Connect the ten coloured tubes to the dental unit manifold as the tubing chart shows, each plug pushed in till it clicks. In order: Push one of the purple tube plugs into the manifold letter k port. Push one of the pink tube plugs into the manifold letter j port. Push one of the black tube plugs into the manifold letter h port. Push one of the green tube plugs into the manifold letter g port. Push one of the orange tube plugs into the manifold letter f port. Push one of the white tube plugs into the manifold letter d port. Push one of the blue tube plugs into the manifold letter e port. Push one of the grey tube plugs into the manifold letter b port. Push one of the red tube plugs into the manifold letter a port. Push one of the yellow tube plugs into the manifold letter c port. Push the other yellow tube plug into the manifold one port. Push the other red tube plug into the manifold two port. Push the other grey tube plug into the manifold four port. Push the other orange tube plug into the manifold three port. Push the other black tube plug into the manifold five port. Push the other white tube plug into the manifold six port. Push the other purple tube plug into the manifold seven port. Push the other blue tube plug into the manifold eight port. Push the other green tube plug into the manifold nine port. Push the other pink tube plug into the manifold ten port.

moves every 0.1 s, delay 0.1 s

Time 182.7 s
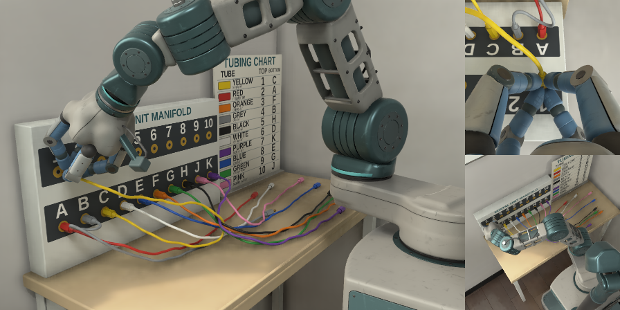C513 R433547438443570542418449473006t500485656i516500657m500510653r493500653e529479434

hold
R499500501
R497501503i483500491r507500496
R494501505
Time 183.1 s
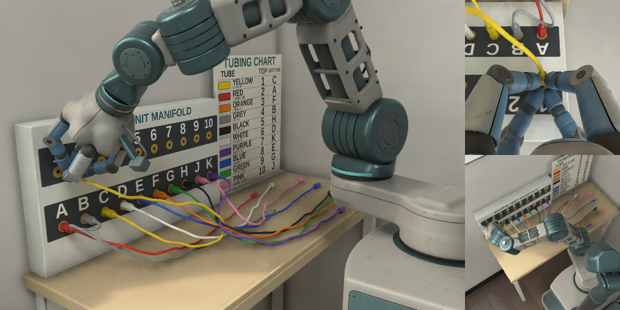C513 R433547438443570542418449473008t500485656i516500657m500511653r492500653e529479434

R494501505
R495500504
R496500503e499504502
R496500503
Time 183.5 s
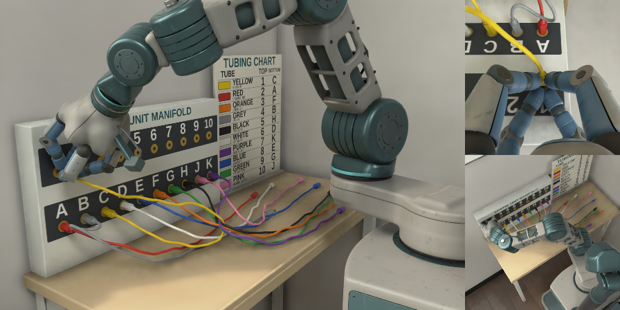C513 R430548440443570542418449473008t500485656i516500657m500511653r492500653e528480434

R496499504
R495497504
R493497506t500511494i482500489m500489493r511500493
R492498508t500514493i478500487m500485491r514500491
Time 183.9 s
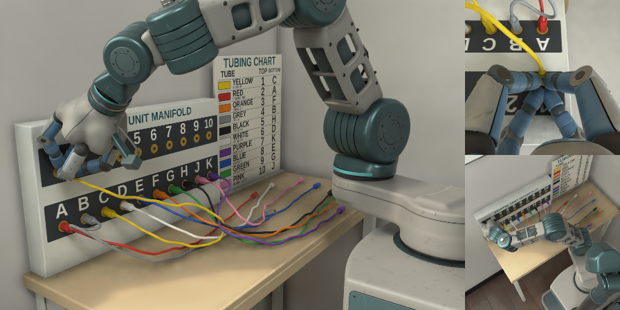C513 R429547441443571541418450472007t500485656i514500656m500511653r492500653e527480435

R490499510t500516491i475500484m500482489r517500489
R490499510501500502500t500518489i472500481m500479486r520500486
R492500509505500508500t500520488i469500478m500477484r522500484
R496501506509501513500t500521487i468500476m500475482r523500482
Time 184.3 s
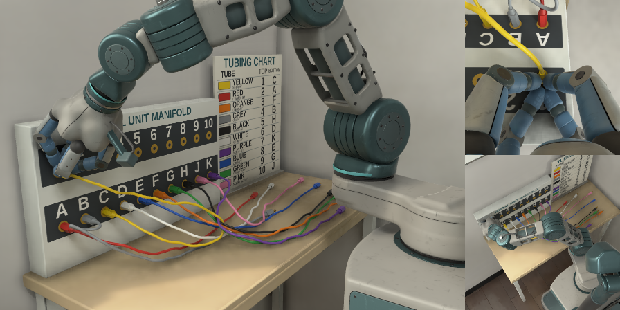C513 R427547442440568543420448471006t500485656i514500656m500510653r493500652e526481435

R497500506507501511500i468500477
Rr523500483
hold
hold
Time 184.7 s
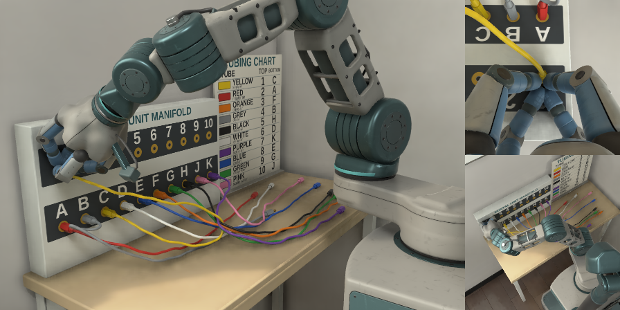C513 R428547442435561546424444468006t500485656i514500656m500510653r493500652e527481433

hold
hold
hold
hold
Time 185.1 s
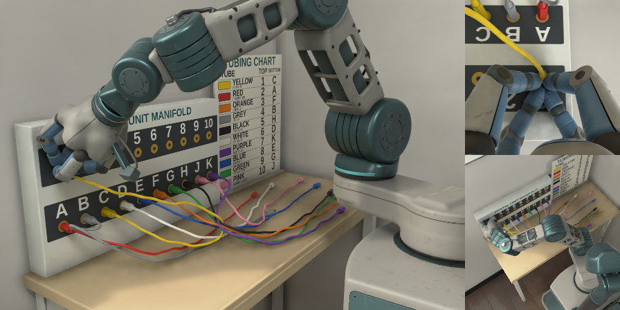C513 R428547442436561546424444468006t500485656i514500656m500510653r493500652e527481433

R497500504
R498500502t500516490i474500482m500482487r516500488
R500500500t500503497i492500494m500498498r500500499
R501500500t500492501i508500500m500512503r485500504
R503499499t500489502i511500501m500514504r482500505
